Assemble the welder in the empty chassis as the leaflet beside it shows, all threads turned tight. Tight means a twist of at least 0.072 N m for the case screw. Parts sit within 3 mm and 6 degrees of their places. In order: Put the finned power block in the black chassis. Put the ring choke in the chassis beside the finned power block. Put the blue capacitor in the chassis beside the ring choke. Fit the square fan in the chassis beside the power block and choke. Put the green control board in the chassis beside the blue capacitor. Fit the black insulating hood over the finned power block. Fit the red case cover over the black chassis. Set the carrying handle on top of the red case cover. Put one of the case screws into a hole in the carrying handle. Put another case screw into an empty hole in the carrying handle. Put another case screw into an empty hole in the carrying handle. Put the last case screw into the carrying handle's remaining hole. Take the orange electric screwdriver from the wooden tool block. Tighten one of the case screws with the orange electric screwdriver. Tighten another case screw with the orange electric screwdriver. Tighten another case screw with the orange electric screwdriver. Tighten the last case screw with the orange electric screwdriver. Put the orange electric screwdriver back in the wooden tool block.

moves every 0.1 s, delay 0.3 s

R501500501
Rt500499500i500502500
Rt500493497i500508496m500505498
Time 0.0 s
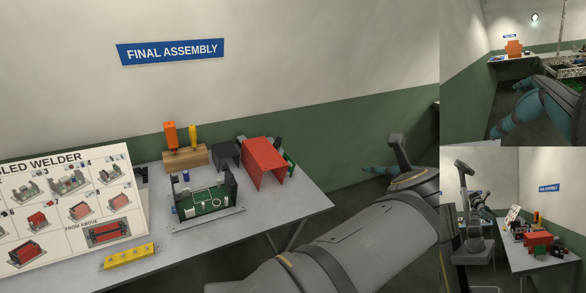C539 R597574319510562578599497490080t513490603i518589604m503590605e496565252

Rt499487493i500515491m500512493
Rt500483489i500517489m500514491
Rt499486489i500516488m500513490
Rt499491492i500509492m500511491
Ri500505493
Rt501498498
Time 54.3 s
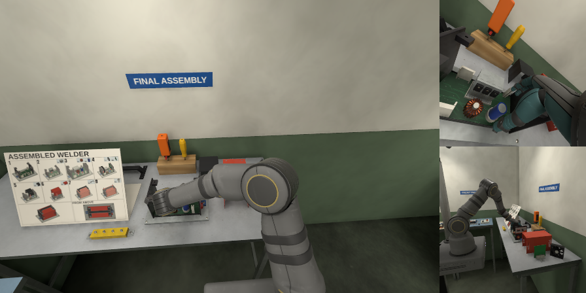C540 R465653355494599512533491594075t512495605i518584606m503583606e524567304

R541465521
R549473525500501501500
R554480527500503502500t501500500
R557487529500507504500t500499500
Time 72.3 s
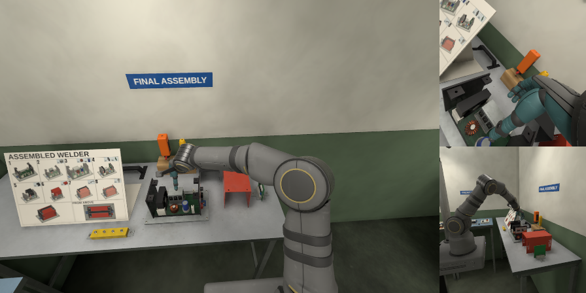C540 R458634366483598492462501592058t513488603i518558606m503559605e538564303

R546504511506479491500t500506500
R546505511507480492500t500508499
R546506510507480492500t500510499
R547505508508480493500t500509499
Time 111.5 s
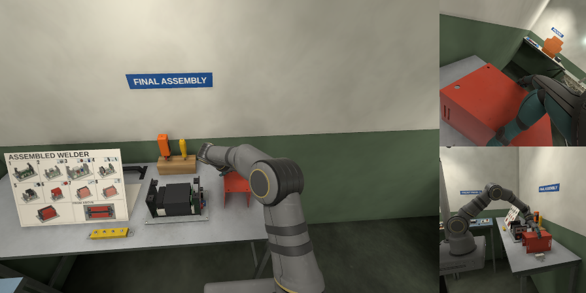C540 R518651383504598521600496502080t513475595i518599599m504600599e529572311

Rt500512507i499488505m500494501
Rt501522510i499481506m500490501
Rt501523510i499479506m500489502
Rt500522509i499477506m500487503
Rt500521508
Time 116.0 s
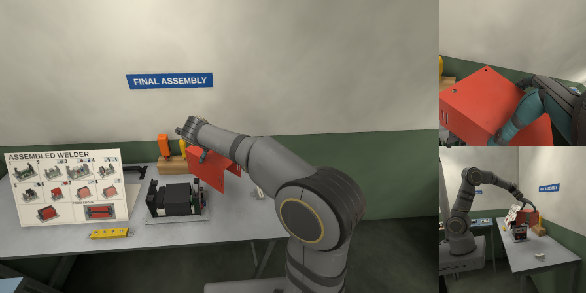C540 R493609374488598516564495577080t512478598i518593602m504593603e533553284

R467496488500478500500
R466498488500478500500
R466500489500478500500
R466501489500478500500
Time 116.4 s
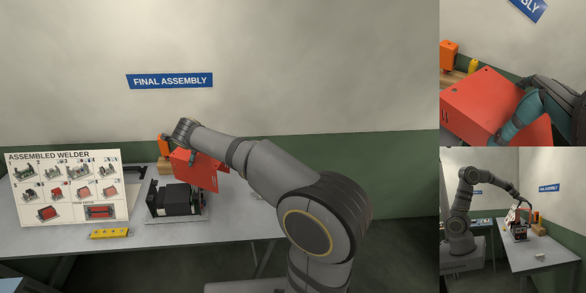C540 R481607369484598512541495591080t512479598i518594602m504593604e532552281

R466503491500479500500t499514505i499477505m500486502e501503511
R466504491500480500500
R467506493500485500500
R470507494500489500500
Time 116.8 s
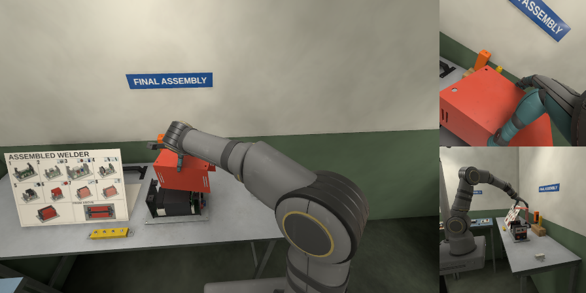C540 R468607365482598508514495599080t512479598i518594602m504593604e532552281

R479509496500494500500
R488509497500497500500
R496505499
hold
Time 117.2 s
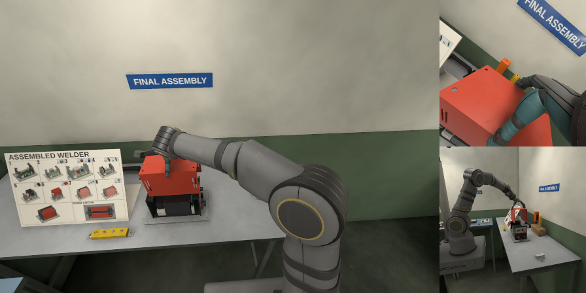C540 R458612364482598504496495600080t513479598i518593602m504593604e533556288

hold
hold
hold
hold
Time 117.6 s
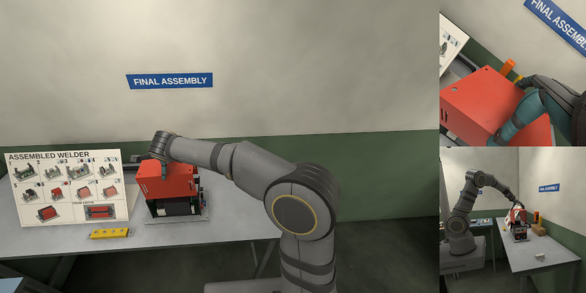C540 R456614364482598504495495600080t513479598i518593602m504593604e532557290

hold
hold
Rt498514504i500477504
hold
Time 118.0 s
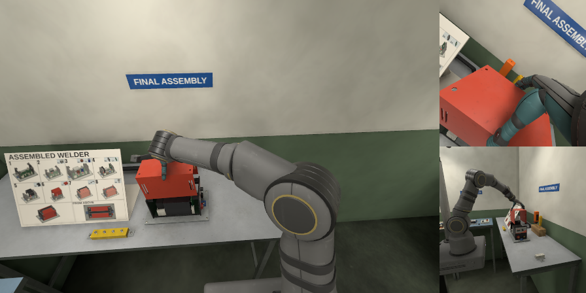C540 R456614364482598504495495600080t513479598i518593602m504593604e532557290

hold
R502500500500499500500
R501502500501499499500
R501504500t497513504i499475505
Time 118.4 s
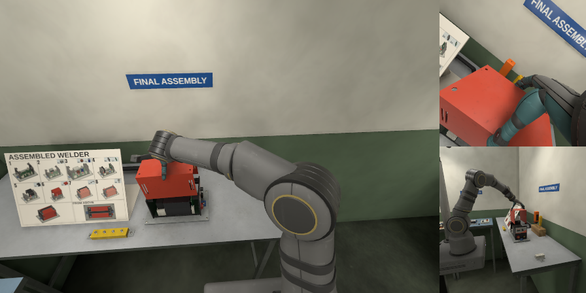C540 R456614364482598504495495600080t513479598i518593602m504593604e532557290

R501505500501499499500
R501505500
R502505500500500499500
R500504500
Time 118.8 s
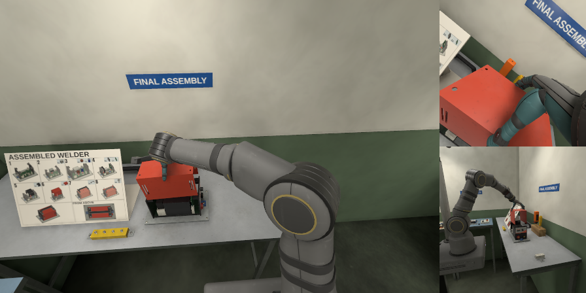C540 R456615364482598505494494600080t513480598i518594601m504593604e531557290

R498502500
R496500500
R496499500
R498500500500500501500
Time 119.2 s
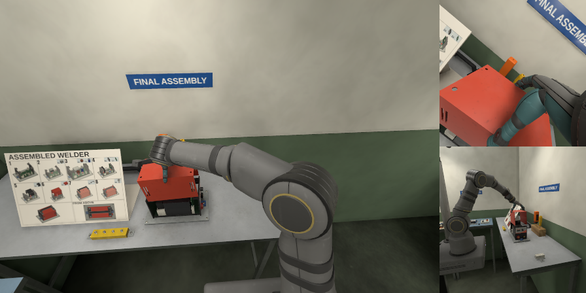C540 R456618364484599505493494600080t513480598i518594602m504593604e531557291

R501501500500500503500
R504503500500500504500
R505503500500500504500
R505503500500500503500
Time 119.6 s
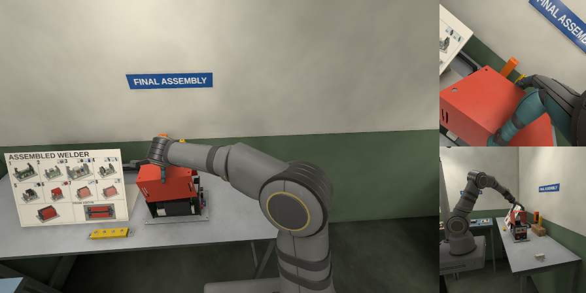C540 R454618364483598505493494600080t513480598i518594602m504593604e530558292

R505504501500500503500
R505504501
R505504501500500502500
R505504500499500502500
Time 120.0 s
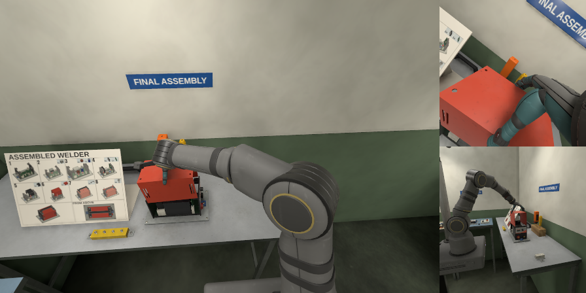C540 R455620364479598505494493600080t513480598i518594602m504593604e531557291

R504504500
R504503500
hold
hold
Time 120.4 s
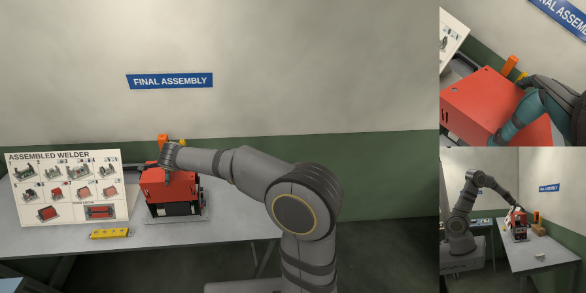C540 R457622364476597505494494600080t513480598i518594602m504593604e532556290

Ri499474505m501485502
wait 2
R501505500
R501511500
R501517500
R501518500
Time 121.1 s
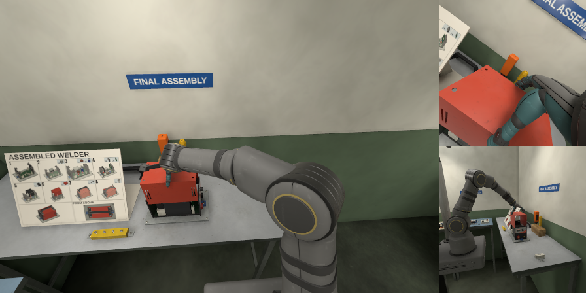C540 R457623364476597504494494600080t513480598i518593602m504593604e532556290

R501519500501500501500
R501519500
R501519500
R501519500
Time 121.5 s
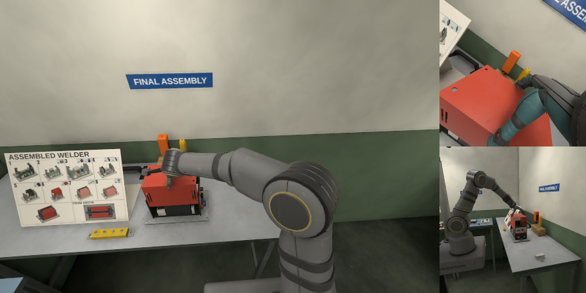C540 R457628364476597504494494600080t513480598i518593602m504593604e531557291

R501520500
R501520500
R501518500e497506509
R501515499
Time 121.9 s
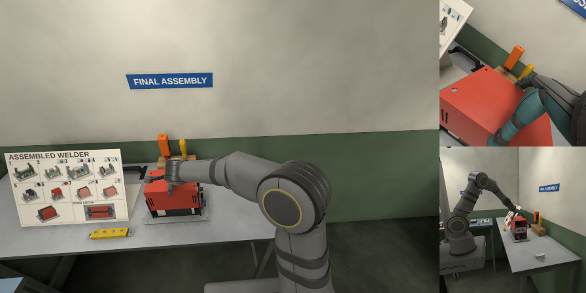C540 R457636364475597505494493600080t513480598i518593602m504593604e530558293

R501509499t499513505i499473505
hold
R501500500
hold
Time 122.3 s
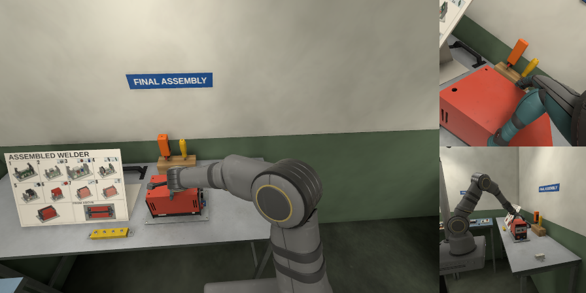C540 R457643364475597505494493600080t513480598i518593602m504593604e528560296

hold
hold
hold
R501499500
